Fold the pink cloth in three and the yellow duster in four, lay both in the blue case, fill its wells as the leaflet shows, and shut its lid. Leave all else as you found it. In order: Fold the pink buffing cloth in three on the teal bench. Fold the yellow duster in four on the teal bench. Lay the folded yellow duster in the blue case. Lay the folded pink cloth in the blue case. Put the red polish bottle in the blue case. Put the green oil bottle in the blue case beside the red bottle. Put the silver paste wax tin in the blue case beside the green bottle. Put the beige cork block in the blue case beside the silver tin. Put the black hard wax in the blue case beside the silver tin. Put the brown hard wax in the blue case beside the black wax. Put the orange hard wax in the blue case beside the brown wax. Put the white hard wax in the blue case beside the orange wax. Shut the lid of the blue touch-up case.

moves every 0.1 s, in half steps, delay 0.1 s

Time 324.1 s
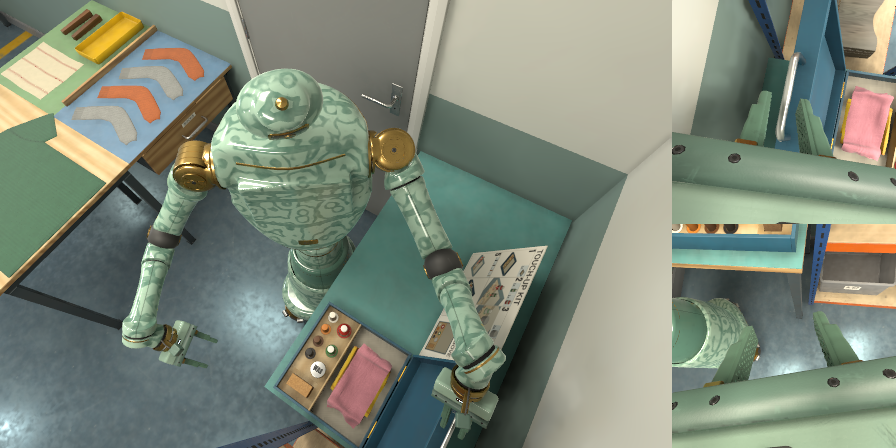C563 R390784283558580483473500404060e354752364 L545730237488581443419525552028e552727328

L494522485
L495516489
L499510494
hold
hold
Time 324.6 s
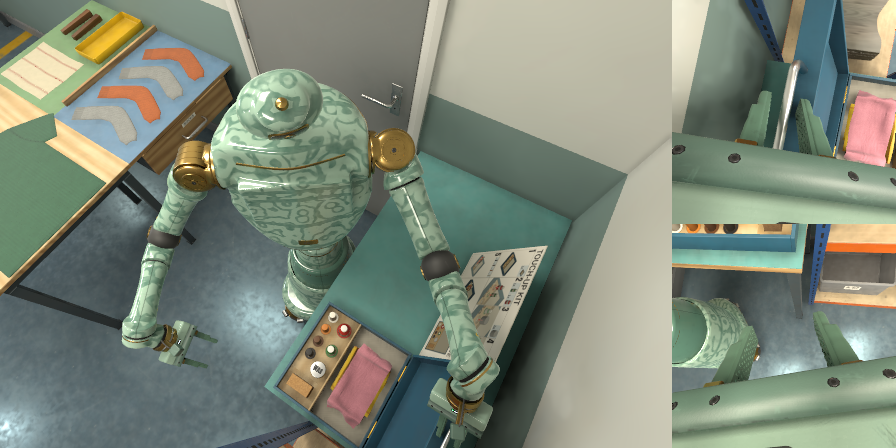C563 R390784283558580484473500404060e354752364 L544736233488581443419525552028e550728327

hold
L500498502500500500495
hold
L500498500500500500495
hold
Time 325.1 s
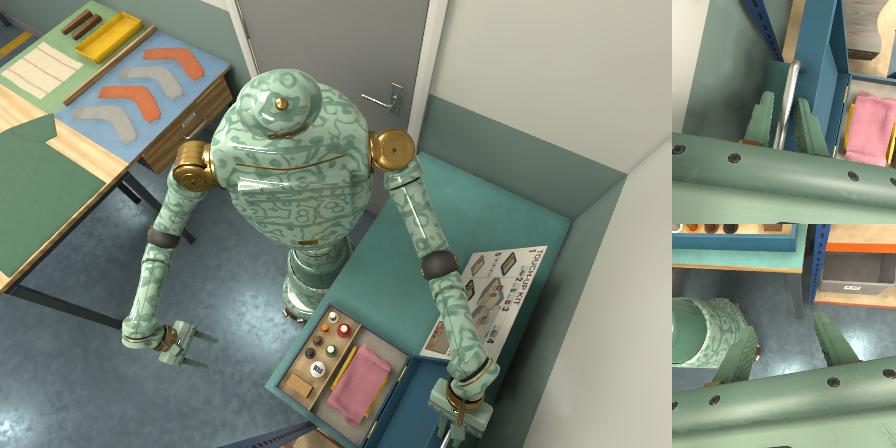C563 R390784283558580484473500404060e354752364 L544736233488581443419525552018e550728327

L498500500500500500495
hold
L502500500500500500496
hold
L504498499500498500497
